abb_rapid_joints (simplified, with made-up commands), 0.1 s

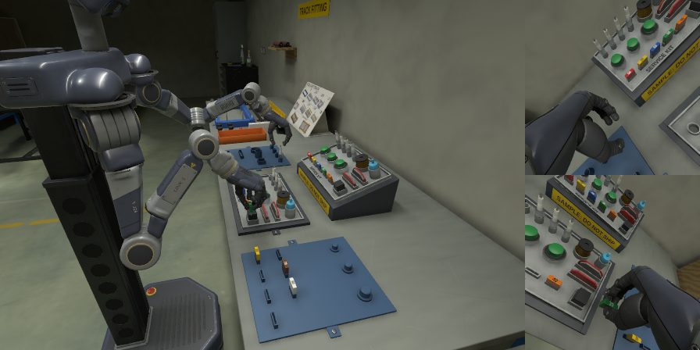R joints 60 13 -65 133 6 -101 12, 390 -192 95, 0 0 -100, 100 0 0, 4, tips 15 37 124, 23 55 126, 7 56 125, -10 42 57, -22 41 52. L joints 43 57 -59 88 44 -79 15, 588 209 122, 0 -1 -100, -98 22 0, 30, tips 15 -24 124, 24 -69 126, 7 -69 125, -10 -40 66, -21 -39 59. Torso joints 600. Base. Camera 287 -843 544, 19 86 -47, 98 -22 -1
T_ROB_R: MoveAbsJ [59.9,13.1,-65.5,132.8,6.4,-101.1,12.5], v10, fine, tool0;
T_ROB_R: g_MoveTo 3.9;
T_ROB_R: Set_thumb [14.6,36.6,124.0];
T_ROB_R: Set_index [23.5,54.9,125.7];
T_ROB_R: Set_middle [7.0,56.0,125.0];
T_ROB_R: Set_ring [-9.6,41.5,56.8];
T_ROB_R: Set_little [-21.6,40.8,51.7];
T_ROB_L: MoveAbsJ [42.7,57.3,-59.1,88.5,43.6,-78.5,14.7], v10, fine, tool0;
T_ROB_L: g_MoveTo 30.0;
T_ROB_L: Set_thumb [14.6,-24.3,124.3];
T_ROB_L: Set_index [23.7,-69.4,125.7];
T_ROB_L: Set_middle [6.7,-69.2,125.0];
T_ROB_L: Set_ring [-9.7,-40.3,65.6];
T_ROB_L: Set_little [-21.5,-39.3,59.3];
Set_torso [600.3];
Set_base [0.0,0.0,0.0];

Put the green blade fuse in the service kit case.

T_ROB_R: MoveAbsJ [45.6,17.7,-67.5,130.7,1.1,-103.5,26.7], v600, fine, tool0;
T_ROB_R: g_MoveTo 0.0;
T_ROB_R: Set_thumb [16.0,52.6,118.1];
T_ROB_R: Set_index [21.6,45.8,122.3];
T_ROB_R: Set_middle [5.8,48.7,121.7];
T_ROB_R: Set_ring [-10.2,42.0,56.3];
T_ROB_R: Set_little [-21.3,40.8,51.6];
T_ROB_L: MoveAbsJ [44.3,58.2,-57.8,83.9,46.1,-76.4,8.7], v300, fine, tool0;
T_ROB_L: Set_thumb [14.7,-24.4,124.3];
T_ROB_L: Set_index [23.7,-69.9,125.7];
T_ROB_L: Set_middle [6.8,-69.4,125.0];
T_ROB_L: Set_ring [-9.7,-40.2,65.7];
T_ROB_L: Set_little [-21.2,-39.3,59.0];
